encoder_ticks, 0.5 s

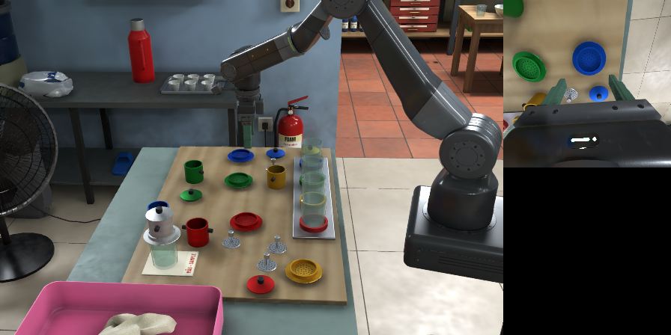R joints 9 51 67 0 63 -24, 640 -155 83, -1 0 -100, 25 -97 -1, 82. Torso joints 485. Base. Camera 151 1195 748, 30 -83 -47, -95 -33 -2
2148,2623,2808,2050,2765,1779,82,485,0,0,2048

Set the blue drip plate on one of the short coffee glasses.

2144,2678,2753,2050,2762,1783,82,485,0,0,2048
